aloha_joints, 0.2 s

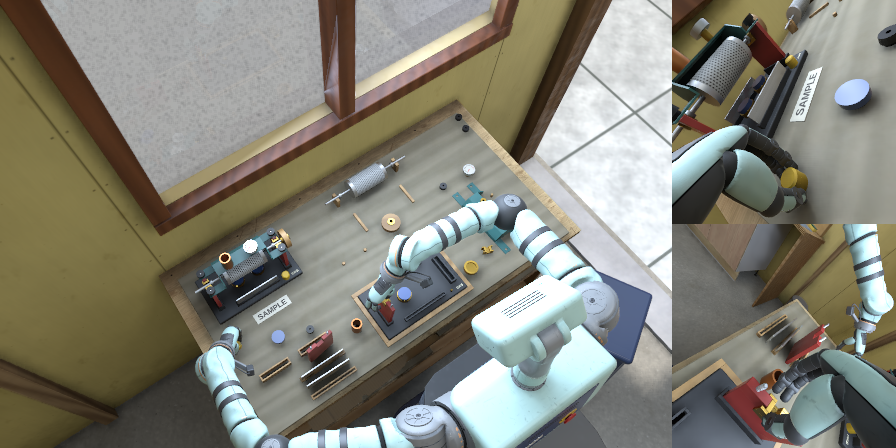R joints 86 27 -65 99 108 -80 16, 410 92 127, 0 -13 -99, -6 99 -13, 21, tips 13 23 103, 20 56 105, 6 56 104. L joints 57 82 -68 72 139 -45 -39, 555 464 26, 0 0 -100, -83 56 0, 15, tips 13 -23 105, 20 -52 106, 6 -50 105. Torso joints 209. Base. Camera 45 435 1609, 37 -22 -90, -55 -83 -3
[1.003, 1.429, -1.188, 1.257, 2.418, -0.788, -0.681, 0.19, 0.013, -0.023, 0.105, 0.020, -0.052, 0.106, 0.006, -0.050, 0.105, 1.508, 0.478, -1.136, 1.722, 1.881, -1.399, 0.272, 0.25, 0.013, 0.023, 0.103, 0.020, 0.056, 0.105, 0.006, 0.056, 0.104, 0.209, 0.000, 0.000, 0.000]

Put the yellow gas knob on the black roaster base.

[1.019, 1.450, -1.186, 1.277, 2.414, -0.805, -0.654, 0.01, 0.013, -0.030, 0.103, 0.020, -0.048, 0.105, 0.006, -0.047, 0.103, 1.523, 0.483, -1.130, 1.725, 1.898, -1.407, 0.280, 0.26, 0.013, 0.022, 0.103, 0.020, 0.056, 0.105, 0.006, 0.056, 0.104, 0.209, 0.000, 0.000, 0.000]
